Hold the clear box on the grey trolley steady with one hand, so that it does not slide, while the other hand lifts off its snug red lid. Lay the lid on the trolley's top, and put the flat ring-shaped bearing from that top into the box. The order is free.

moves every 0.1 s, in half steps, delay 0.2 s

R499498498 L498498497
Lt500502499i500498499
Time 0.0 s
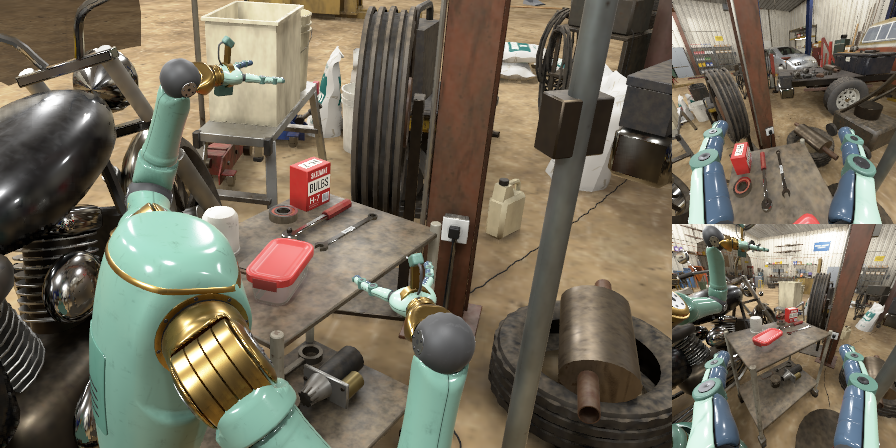C527 R524620443476507597596490525084t500451596i500549597e520676383 L470585560575507566565512425083t500550596i500451597e417640538

Lt500509496i500491496
L499498498t500517490i500483490
Lt500519485i500480485
Lt500515487i500485487
hold
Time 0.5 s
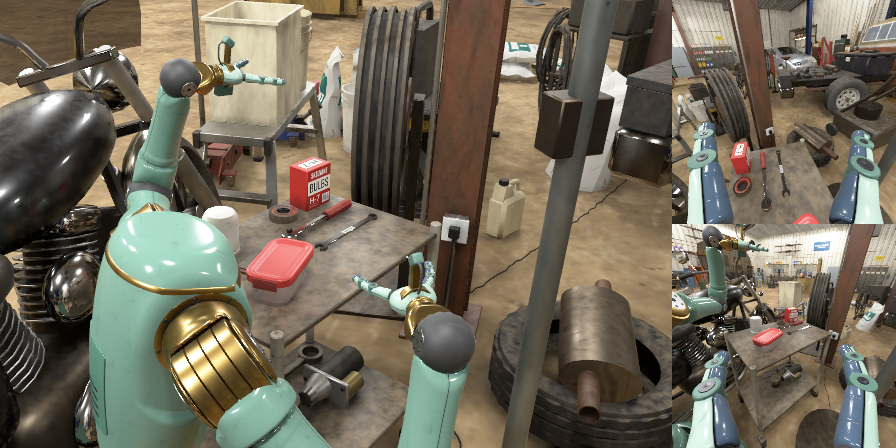C527 R524620443476507597596490525084t500451596i500549597e520676383 L470585560575507566565512425083t500565587i500436588e417640538

hold
hold
hold
R498500497e498492476
Re496478438
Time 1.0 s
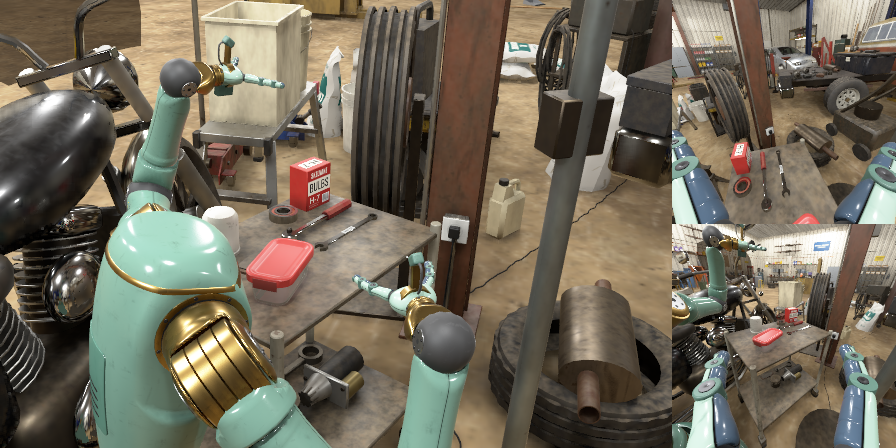C527 R524620443476507597596490525084t500451596i500549597e520676383 L470585560575507566565512425083t500573579i500427580e417640538

Re496462418
Re495452416
Re491446422
Re490440428
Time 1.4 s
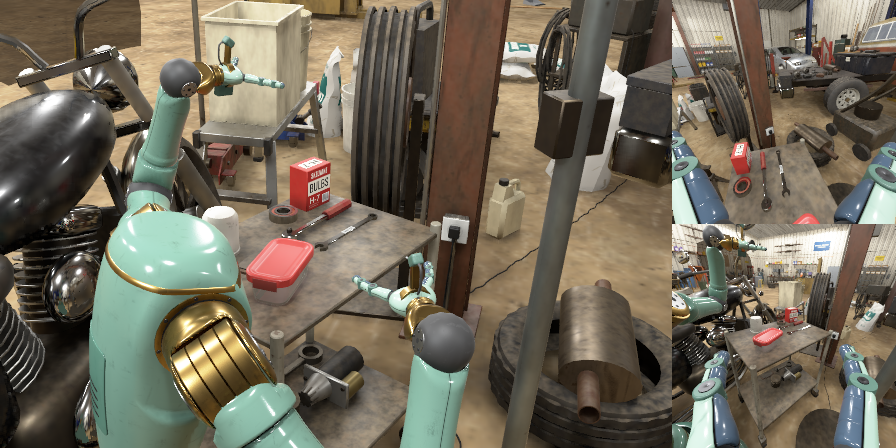C527 R524620442476507597596490525084t500450596i500549597e519669368 L470585560575507566565512425083t500573579i500427580e417640538

Re489436435
Re490434444
Re490434453
Re489434460
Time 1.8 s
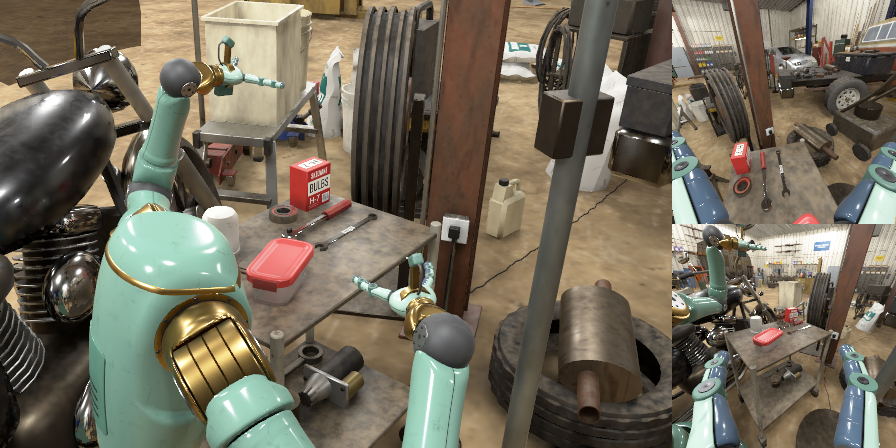C527 R524620442476507597596490525084t500450596i500549597e516655354 L470585560575507566565512425083t500573579i500427580e417640538

Re491436466 Lt500499501i500501501
R493508513500502500500e499452482 L500516496497496502500t500495504i500504504
R488522536498506501500 L502540492490492503500t500495504i500504504
R487538560497508502500 L507566487483488507500t500495504i500505504
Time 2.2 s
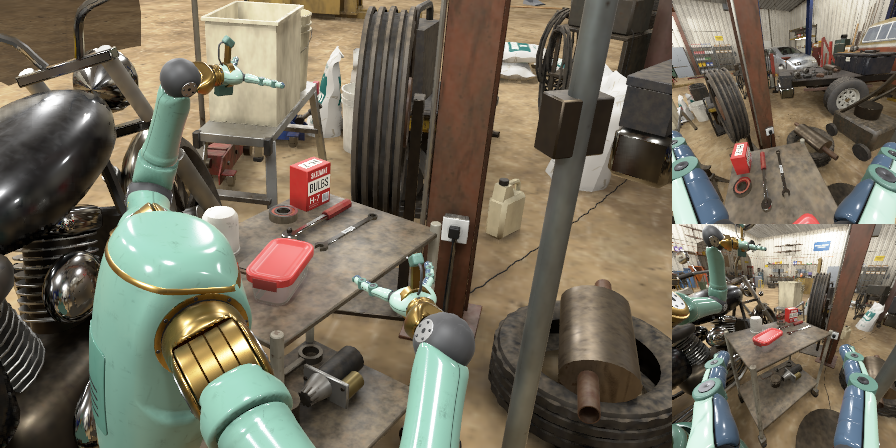C527 R524621443476507597596490525084t500450596i500549597e515642347 L470585560575507566565512425083t500572580i500428581e418641538

R494548579497510502500 L509584483478482510500t500494505i500504503
R491552592495512503500 L508594482476480511500i500504503
R482556595494510501500e555536586 L508598482476480511500i500505503
R466558592496510500500e540564597 L512598489475480512500t500487508i500522512e497540483
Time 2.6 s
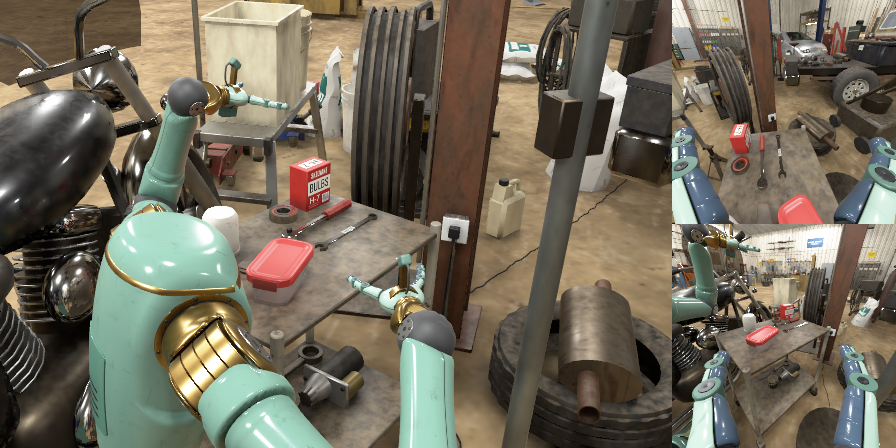C527 R522629457482509598598492518084t500450596i500549597e524645357 L472600558566520572572507431083t500565586i500434586e420650536

R456556586497510502500 L519596501473478513500t500495503i500509506e476522486
R448554579497512502500 L522594506475478512500t500503498i500497498e480514488
R441554574497512502500 L522596502475480512500e491520489
R429552567495512503500 L520598496475480512500t500505497e502526487
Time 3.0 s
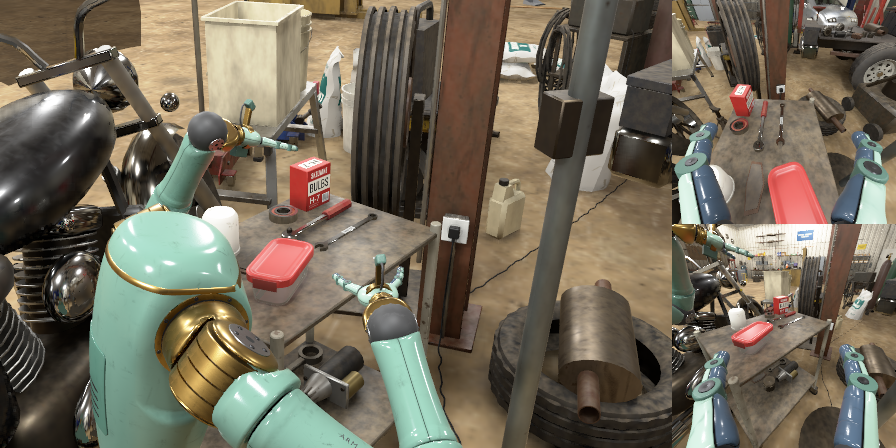C527 R515641476489512599599494512084t500450596i500549597e529662379 L475622557552540575582502442083t500557591i500446594e418657533

R420550558495514503500 L517598490476480511500e501526486
R415548549496514500500 L514594483478482510500e503528485
R412548544494514501500 L508592477480482509500e504530482
R420548549495514503500 L503582473482484508500e504528482
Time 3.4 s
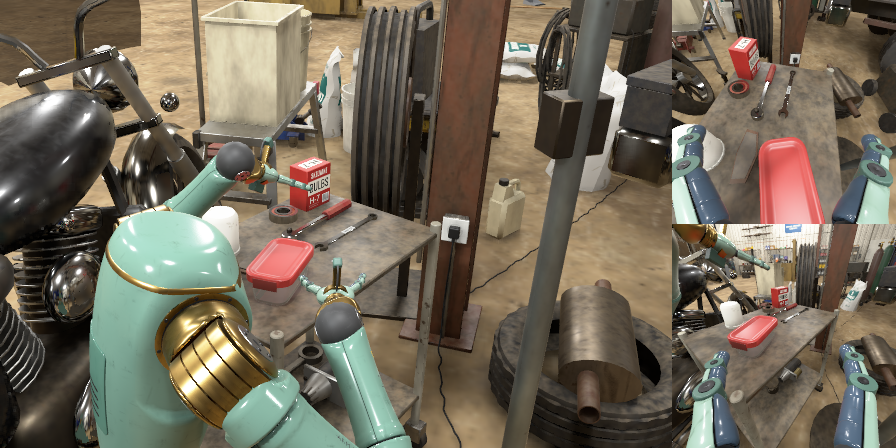C527 R500653490497516599600497503084t500450596i500549597e516681399 L479643556537557573589499455083t500564587i500438588e418663530

R433550565497514502500 L500570470483486507500
R445554574497514502500 L495558471486490508500
R448554575495512503500e423516554 L491546471488492507500
R451550568495510503500e434506550 L491528475492494502500
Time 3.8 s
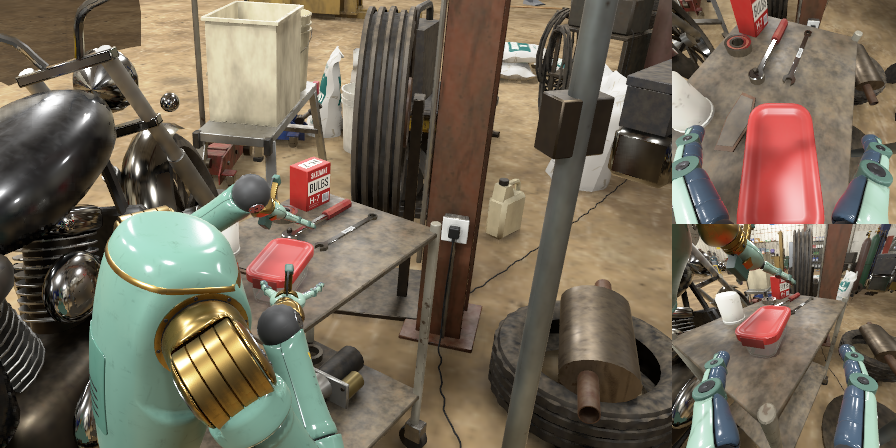C527 R484664503507519598600498493084t500450596i500549597e497691413 L480661551526568569594499465083t500564587i500437588e418669526

R458544560497510502500e440502545 L495510487
R465538552498508501500e455496539
R470532544498508501500e468492534
R479520528e479494523
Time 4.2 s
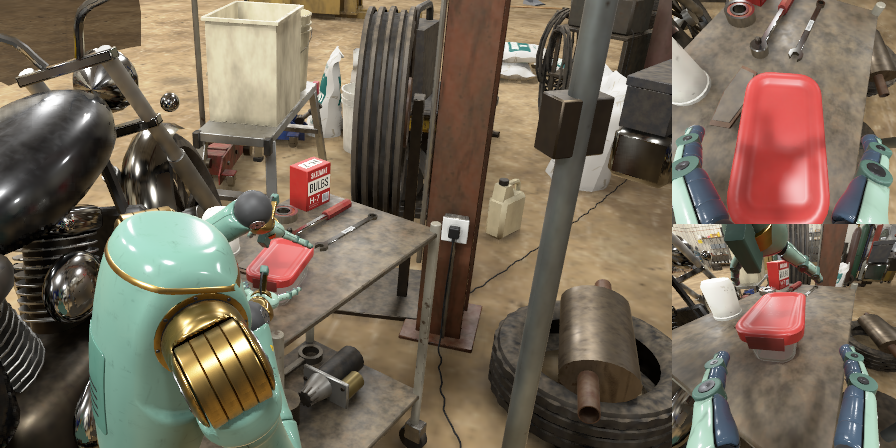C527 R475674518514523596599500485084t500450596i500549597e484691422 L478666547522572566595499469083t500564587i500437588e418671524

R490506510498502501500
hold
R501498497
hold
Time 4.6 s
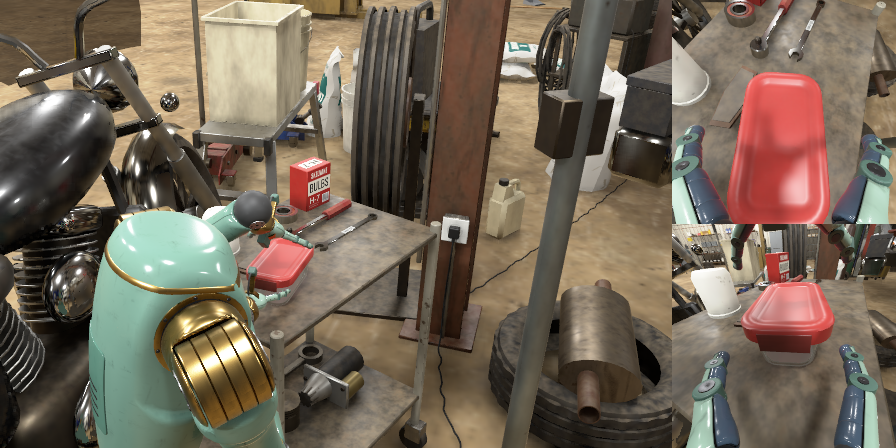C527 R471678523517524596598500482084t500450596i500549597e481691426 L478666547522572566595499469083t500564587i500437588e418671524

hold
hold
R500498496 L500496496
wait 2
R500500500 L499502498498500501500
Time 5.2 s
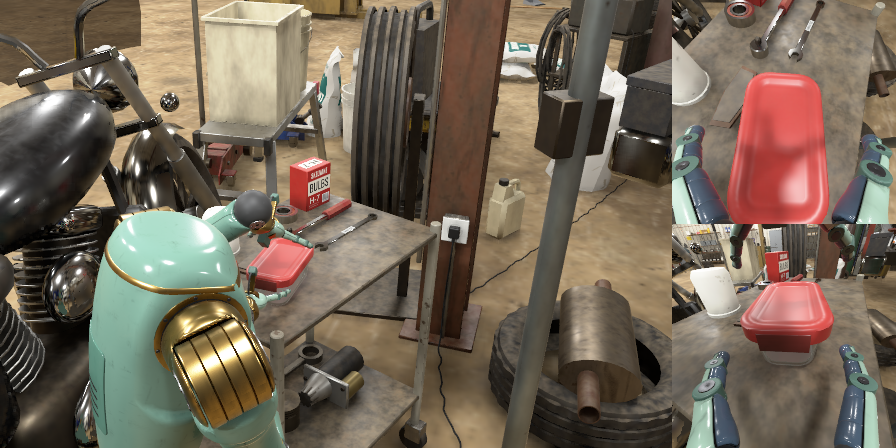C527 R471678523517524595598500482084t500450596i500549597e481691425 L479666547522572566595499469083t500564587i500437588e418671524

R503514514 L500518500491500505500
R508528530e511490519 L501534502485500506500
R509530541e522482531 L499542503481500506500
R511524544e525478537 L499540503481498506500
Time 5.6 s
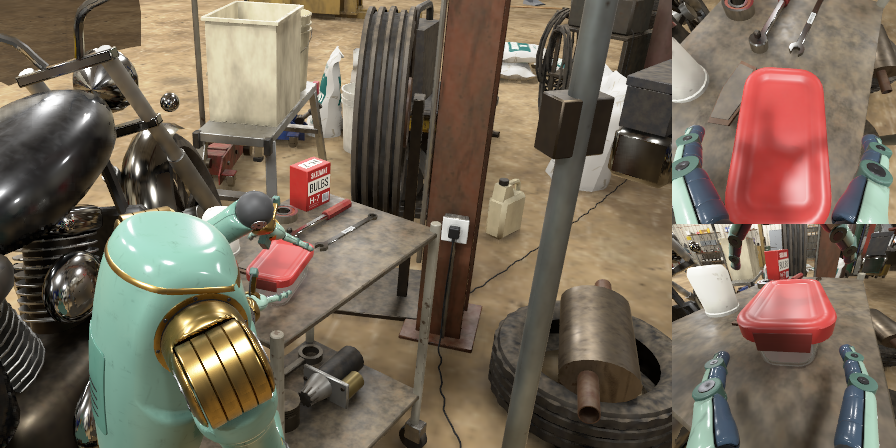C527 R472681526517524595598500482084t500450596i500549597e482690427 L479670547520576562595500469083t500564587i500437588e418672523

R511516537e521476534 L500532500485498506500
R509508529e513482527 L500524500489500504500
R506502515e504490516 L499512498
hold
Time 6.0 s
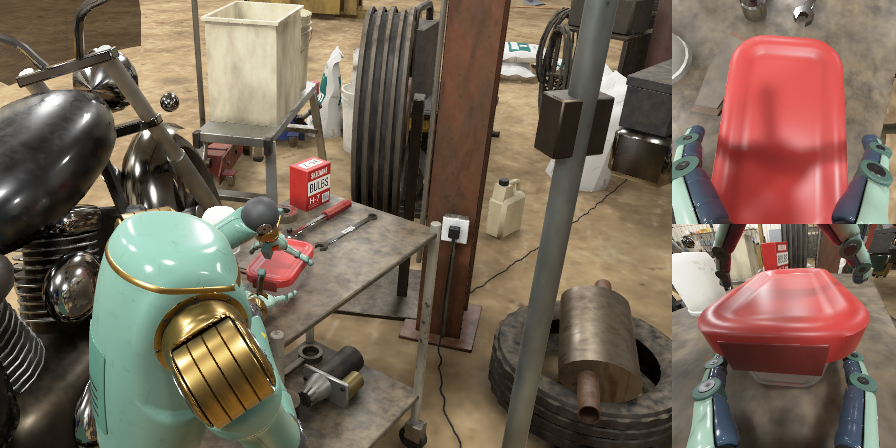C527 R475686534517524596598500482084t500450596i500549597e486686434 L479677548517584552595500469083t500564587i500437588e418674521

L501498497
hold
Rt500504500i500494500 Lt500494504i500506504
Rt500512500i500488500 Lt500488508i500512508
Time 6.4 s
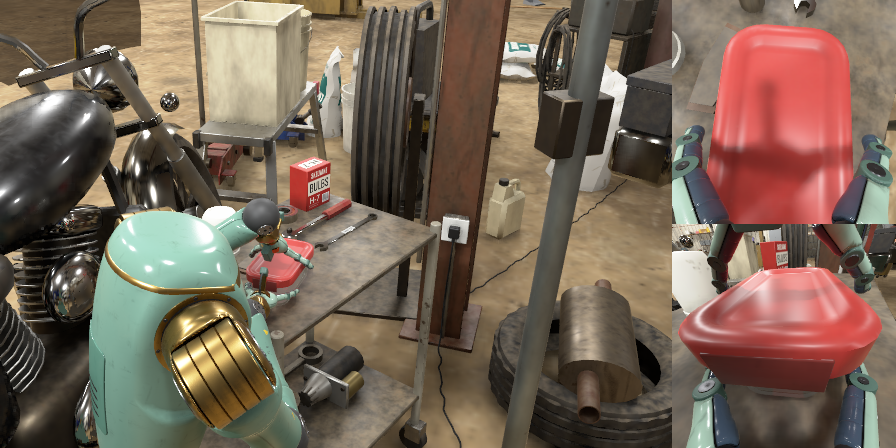C527 R475686535517524595598500482084t500450596i500549597e486685434 L479678548517584552595500469083t500564587i500437588e418674521

Rt500512500i500489500 Lt500488508i500512508
Rt500510499i500490499 Lt500488505i500504502
R499498498t500503502i500493502 Lt500497501i500508503
Rt500511503i500479502 Lt500495502i500513505
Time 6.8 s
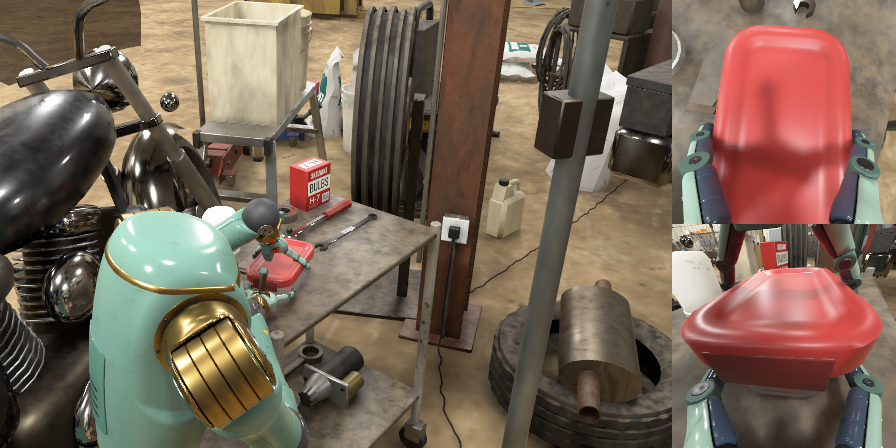C527 R475686535517524596598500483072t500459596i500541596e486685434 L479678548517584552595500469083t500555593i500443593e418674521

Rt500521502i500466498 Li500514506
Rt500523500i500464496 Li500511505
Rt500524499i500464495 Lt500495502
Ri500464494 L498496497
